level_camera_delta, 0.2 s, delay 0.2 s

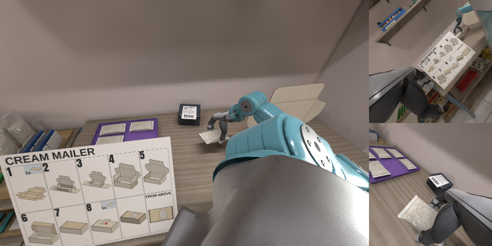R 132 467 472, -17 97 -19, -37 12 92, 64, tips 14 6 125, 20 85 125, 4 85 125. L -387 263 -153, 1 99 14, 0 14 -99, 49, tips 15 -15 124, 21 -79 125, 4 -79 126. Base. Head -62 40. Camera 568, 0 64 77, 100 0 0

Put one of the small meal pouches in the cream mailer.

R511492501491534501485t503541492i500473495m500487498 L500500500500500500499t500500500i500500500m500500500 B500500500
